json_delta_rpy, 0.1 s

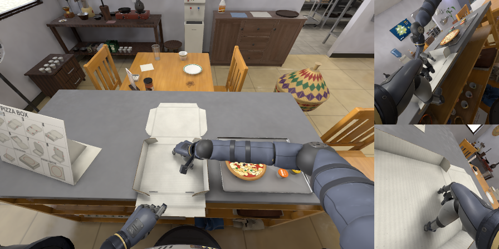R 459 40 14, 1 1 -100, 62 79 1, 68, tips 16 -11 123, 15 100 125, 6 43 74, -10 40 66, -21 39 60. L 210 108 51, 32 -23 -92, -72 57 -40, 29, tips 16 -17 107, 16 -78 107, 6 -44 75, -10 -40 66, -22 -39 59. Base. Camera 124 3 679, 64 2 -77, 4 -100 0

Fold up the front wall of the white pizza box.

{"right": {"grip": 0.55}, "left": {"position": {"x": -1.0, "y": 1.8, "z": -2.0}, "rotation": {"roll": 2.1, "pitch": -3.2, "yaw": -0.2}}}
